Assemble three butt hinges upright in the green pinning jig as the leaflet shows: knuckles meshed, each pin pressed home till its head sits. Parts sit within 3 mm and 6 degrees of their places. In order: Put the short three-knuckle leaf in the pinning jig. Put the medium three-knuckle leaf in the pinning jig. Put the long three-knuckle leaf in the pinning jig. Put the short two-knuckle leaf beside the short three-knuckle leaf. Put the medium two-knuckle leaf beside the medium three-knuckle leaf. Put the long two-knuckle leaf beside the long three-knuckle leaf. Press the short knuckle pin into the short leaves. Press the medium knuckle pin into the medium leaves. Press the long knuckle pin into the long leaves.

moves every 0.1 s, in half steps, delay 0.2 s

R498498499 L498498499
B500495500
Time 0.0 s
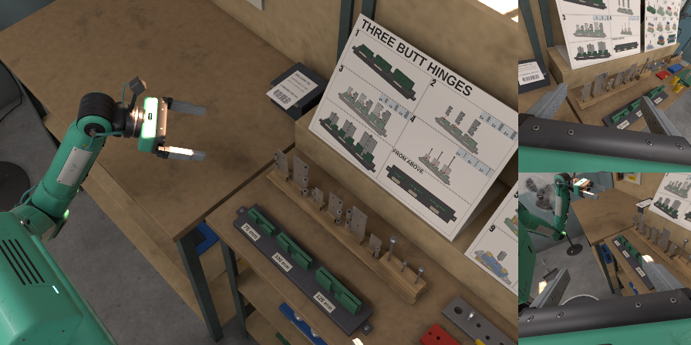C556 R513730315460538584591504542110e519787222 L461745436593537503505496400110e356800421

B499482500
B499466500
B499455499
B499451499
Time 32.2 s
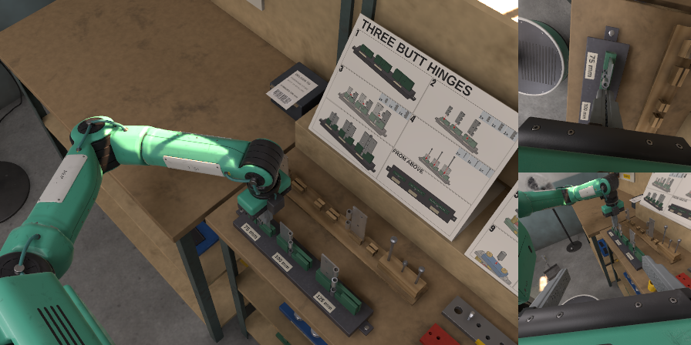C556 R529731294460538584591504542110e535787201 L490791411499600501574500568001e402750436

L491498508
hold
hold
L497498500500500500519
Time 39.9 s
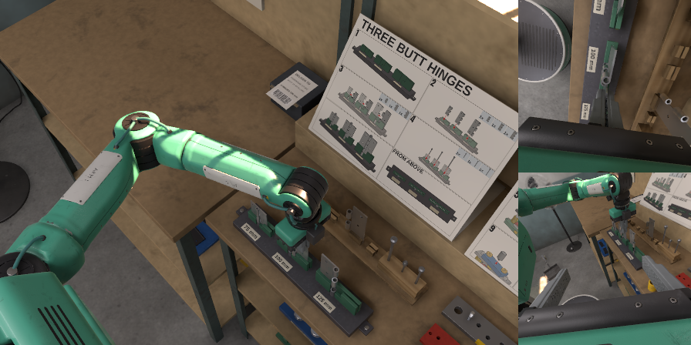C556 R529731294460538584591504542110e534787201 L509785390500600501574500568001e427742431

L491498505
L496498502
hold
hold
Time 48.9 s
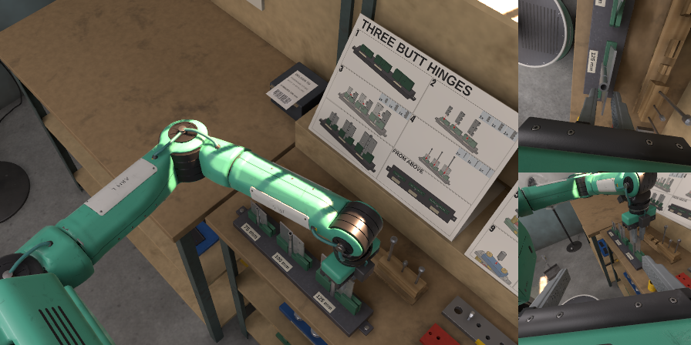C556 R529731294460538584591504542110e535787201 L530779368499600501574500568021e453734418

L499460502
L502460501503504500500
L506470505508514499500
L509482508514526499500
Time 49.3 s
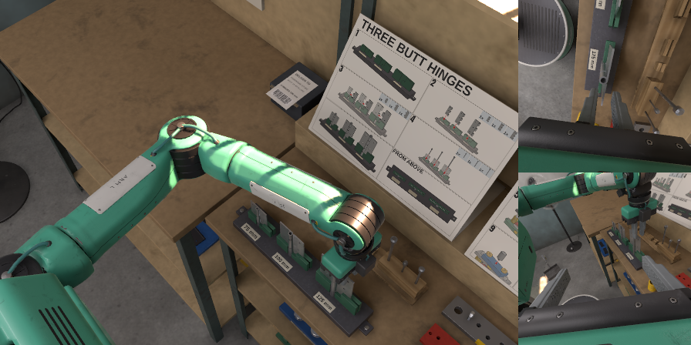C556 R529731294460538584591504542110e535787201 L530773368499600501574499568021e453731418

L509488510517532498500
L513490513518532500500
L514492511518532500500
L517494511518534500500
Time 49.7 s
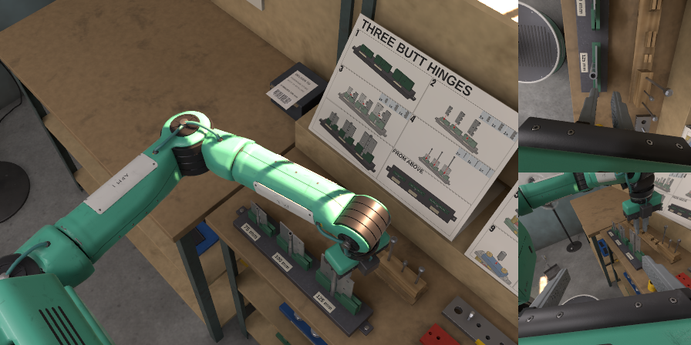C556 R530731294460538584591504542110e535787201 L533769370501599512585493552021e456726417

L517496511517534498500
L517496511518532497500
L516498508518530497500
L516502506518530500500
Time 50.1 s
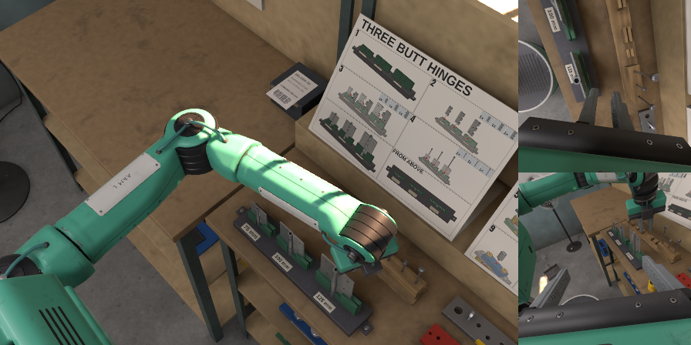C556 R530731294460538584591504542110e535787201 L537768372506597524595488528021e458722415

L517504504518532500500
L517506504517532498500
L516510503517532498500
L519512503517532498500
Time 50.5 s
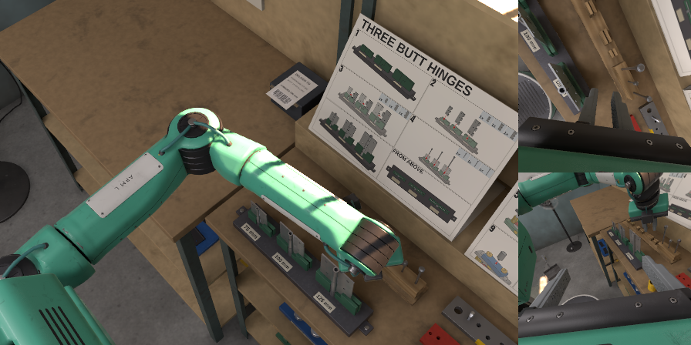C556 R530731294460538584591504542110e535787201 L541769374513593535599485503021e461719413

L520512501517532498500
L520510501517532498500
L517510501520532498500
L517510501518532497500
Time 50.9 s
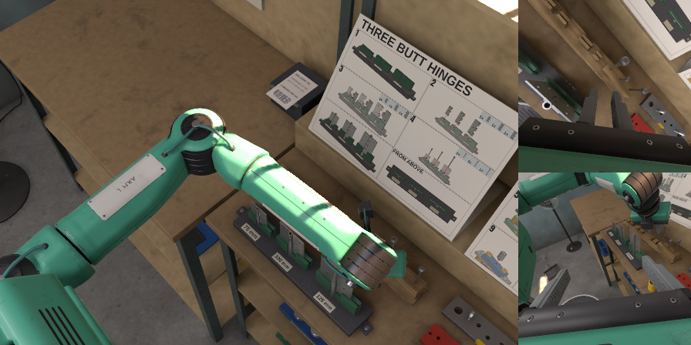C556 R529731294460538584591504542110e535787201 L546772374522588542596486478021e462718411

L517510501517532498500
L515510504517530498500
L515510504517530498500
L517512504517530498500
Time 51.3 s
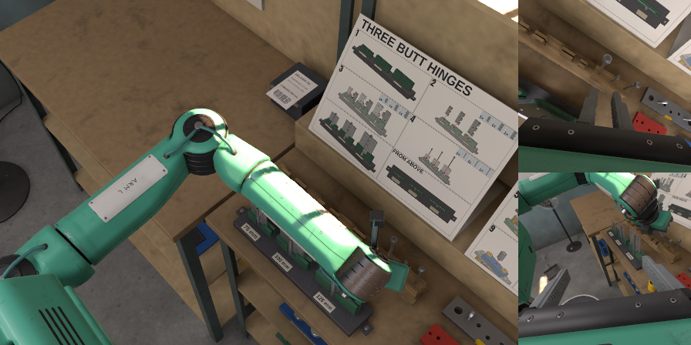C556 R529731294460538584591504542110e535787201 L550774375534582547588490454021e463717410

L522522508516528500500
L529532511514526499500
L527534515511524499500e505512497
Re499500502 L520528514511520499500e501506498
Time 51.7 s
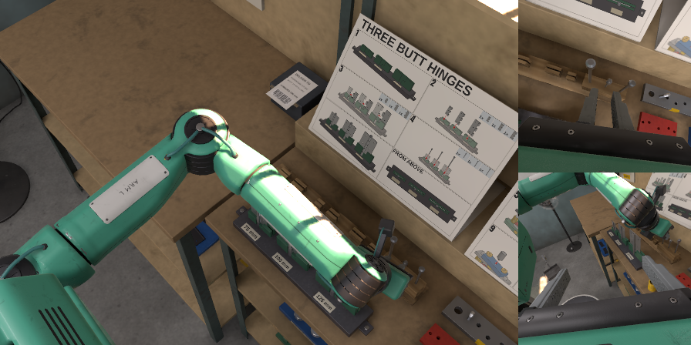C556 R529731294460538584591504542110e535787201 L555779376544576548576497435021e463717410

L508514509507512498500
hold
L500494500
hold
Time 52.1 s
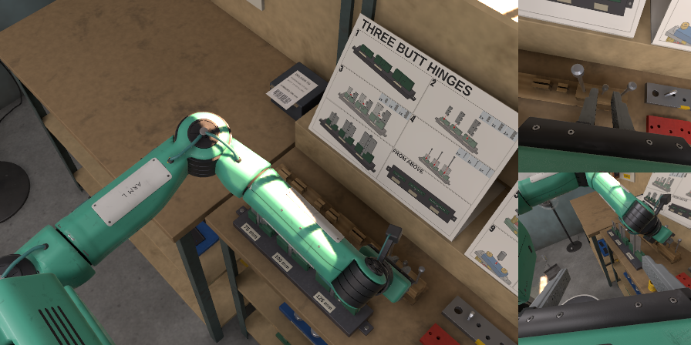C556 R529731294460538584591504542110e534788201 L559784378550573547568501426021e463719410

hold
L504504508
L508512515501500498500
L512518517
L510516513
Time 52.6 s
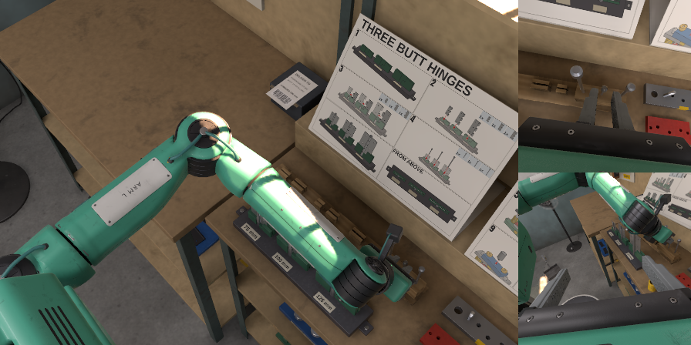C556 R529731294460538584591504542110e535787201 L560784379550573547568501426021e463719410

L504510508
hold
L497498500
L497496500500500500479
